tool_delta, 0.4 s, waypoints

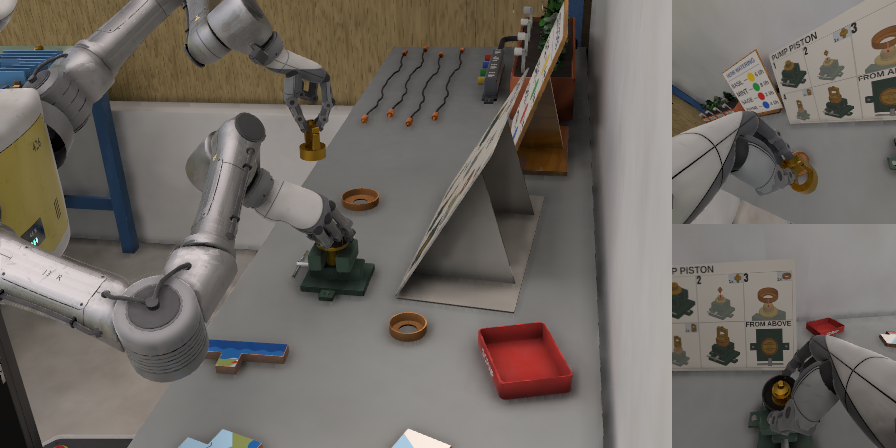R -53 642 1203, 32 81 50, 83 1 -55, 34, tips 13 15 134, 16 84 135, 7 47 78, -10 44 69. L -83 531 1424, 0 100 0, -92 0 -39, 9, tips 17 -38 134, 26 -63 135, 8 -63 135, -11 -47 60. Base. Camera 1557, -3 46 89, 100 7 0

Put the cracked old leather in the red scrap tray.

R518503476500500500485t501515498i501485497m500500495r500500495 L500500499500500500491t500478492i498511496m499510496r500500500 B500500500
